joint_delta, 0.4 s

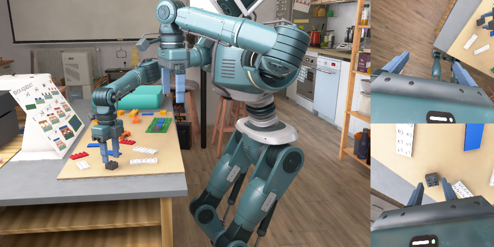R joints 79 -3 -90 47 -97 82 -82, 553 28 50, -2 2 -100, -74 -67 0, 44. L joints 114 60 -90 110 -72 104 -128, 401 272 303, 1 -1 -100, 0 -100 1, 110. Torso joints 386. Base. Camera 671 1127 487, -32 -90 -29, -94 34 -2

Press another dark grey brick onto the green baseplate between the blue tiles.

R484496493490493483502500 B500500500
